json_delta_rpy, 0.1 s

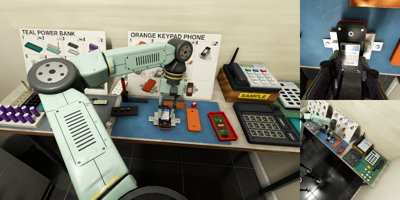R 626 -34 859, -31 11 -95, -2 -99 -10, 33. Base. Head 4 45. Camera 237 5 1320, 70 5 -71, 6 -100 0

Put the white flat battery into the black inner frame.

{"arm": {"position": {"x": 0.0, "y": 0.0, "z": -1.2}, "grip": 0.20}}
